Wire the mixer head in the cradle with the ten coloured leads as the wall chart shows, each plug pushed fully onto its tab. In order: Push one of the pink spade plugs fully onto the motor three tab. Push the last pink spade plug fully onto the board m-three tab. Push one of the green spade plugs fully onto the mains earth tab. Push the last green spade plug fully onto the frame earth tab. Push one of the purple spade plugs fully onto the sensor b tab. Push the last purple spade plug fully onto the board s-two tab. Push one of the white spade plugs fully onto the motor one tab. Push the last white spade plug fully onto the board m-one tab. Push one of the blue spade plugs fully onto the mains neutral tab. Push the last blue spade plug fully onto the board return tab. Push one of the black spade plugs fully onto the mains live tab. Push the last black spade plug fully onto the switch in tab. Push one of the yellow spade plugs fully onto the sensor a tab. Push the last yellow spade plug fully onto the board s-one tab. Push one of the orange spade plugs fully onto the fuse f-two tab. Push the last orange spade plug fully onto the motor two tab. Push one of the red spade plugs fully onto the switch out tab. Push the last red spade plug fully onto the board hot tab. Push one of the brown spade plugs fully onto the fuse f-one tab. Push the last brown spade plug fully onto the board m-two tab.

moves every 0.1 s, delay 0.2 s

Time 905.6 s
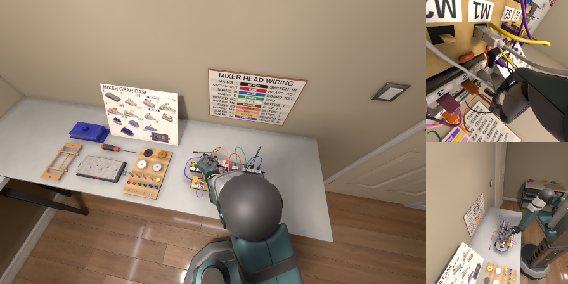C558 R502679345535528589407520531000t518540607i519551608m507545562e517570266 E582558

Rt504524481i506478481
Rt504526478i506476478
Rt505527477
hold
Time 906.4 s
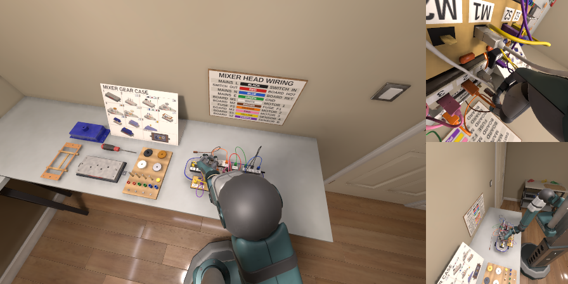C558 R502679345535528589407520531000t518541607i519551608m507545562e518571266 E582558

Rm500500499
R501501500500500500500t502515490i503487490
R501504500m500499501
R501506500m500500501
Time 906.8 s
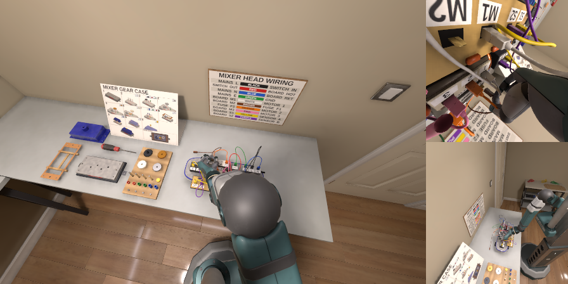C558 R502680346536528589407521531000t518540607i519551608m507546561e518572267 E582558

R500506500t502516489i503485489
R500504500t503519487i504483487m500500501
Rt503521485i505481485
Rt503523482i505479482
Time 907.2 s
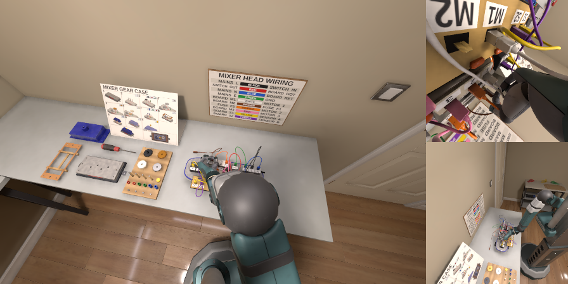C558 R502682346536528589407520531000t518540607i519551608m507545562e517573268 E582558

Rt504526480i506477480
Rt505527477i507476477
hold
hold
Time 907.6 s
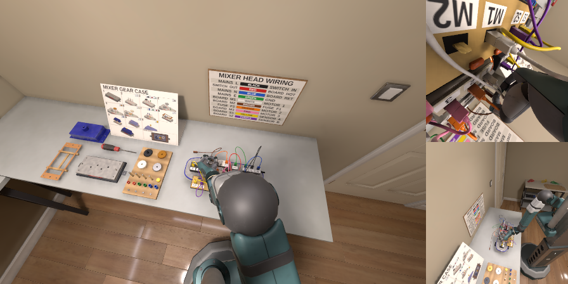C558 R502682346536528589407520531000t518541607i519551608m507545562e517573268 E582558

hold
R501503499
R500502499
hold
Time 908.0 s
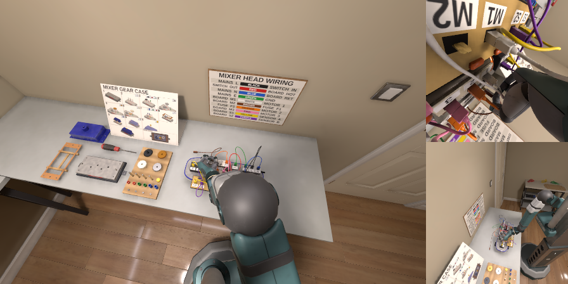C558 R502682346536528589407520531000t518541607i519551608m507545562e517573268 E582558

hold
R502502500
R503502501
R504502501
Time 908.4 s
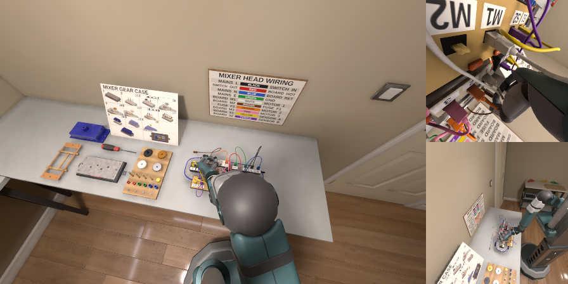C558 R502682346535528589407520531000t518541607i519551608m507545562e517573267 E582558

R503502501
hold
R501503500
R500503499
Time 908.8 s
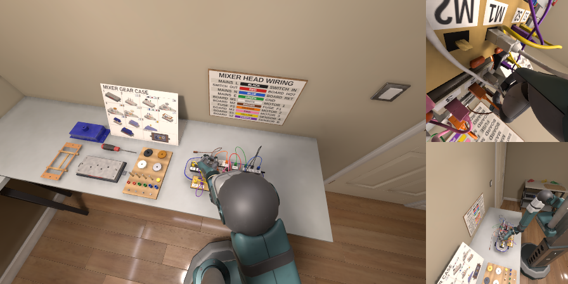C558 R502682346536528589407520531000t518541607i519551608m507545562e517573268 E582558

hold
hold
R501503499
hold
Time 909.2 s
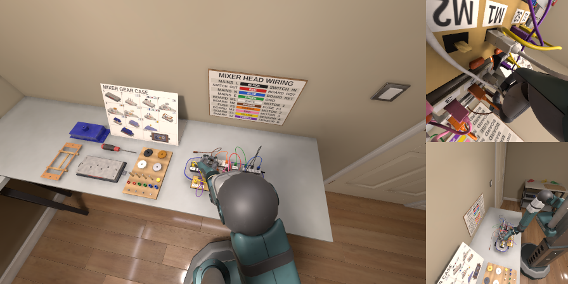C558 R502682346536528589407520531000t518542607i519551608m507545562e517573268 E582558

hold
R501502500
R501499500
R501495499
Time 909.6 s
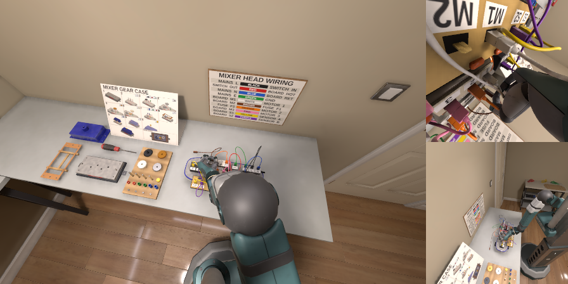C558 R502682346536528589407520531000t518542607i519551608m507545562e517573268 E582558

R501493499
R501493499t504524481i506478481
R501495500t503521485i505481485m500501498
Rt502517488i504484488
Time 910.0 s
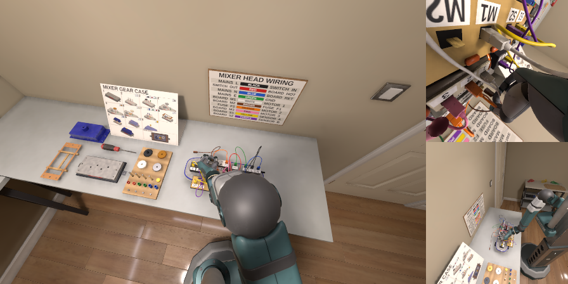C558 R502680345536528589407521531000t518542607i519551608m507545562e518571267 E582558

Rt502514491i503487491m500500499
Ri503487490
Rm500499501
Rm500500501
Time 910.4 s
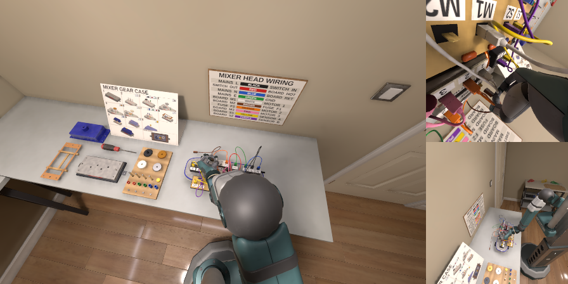C558 R502679346536528589407521531000t518541607i519551609m507546561e518570266 E582558

hold
Rm500500501
R500501500
R499503499
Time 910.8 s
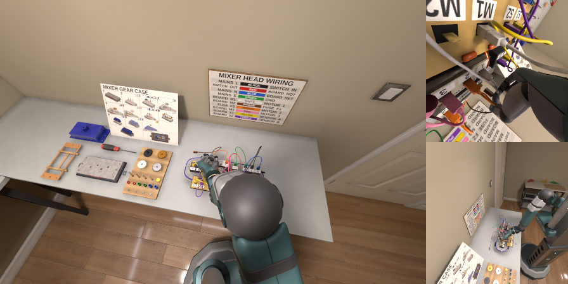C558 R502679346536528589407521531000t518541607i519551609m507545562e518570266 E582558

R499503499
hold
R500502500
R500504500
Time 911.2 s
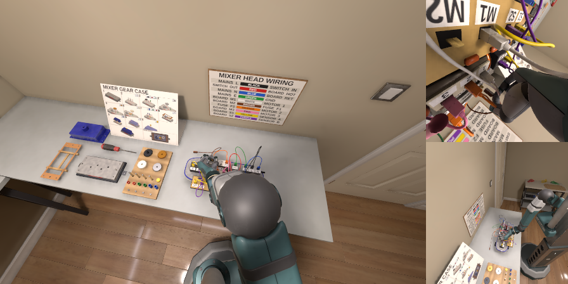C558 R502680345536528589407521531000t518541607i519551609m507545562e518571266 E582558

R500506500
R500506500t502517488i504484488
R501505500t503520486i505482486
Rt503522483i505480483
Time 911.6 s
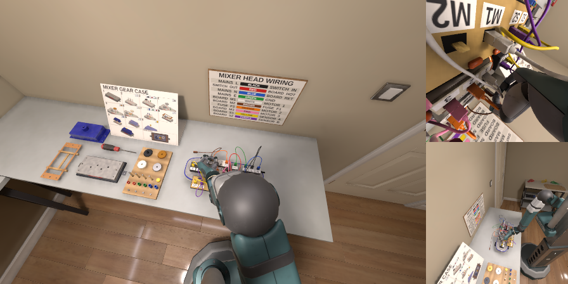C558 R502682346536528589407520531000t518541607i519551609m507545562e517572267 E582558

R501503499t504524481i506478481
Rt504526478i506476478
Rt505527477i507476477
hold
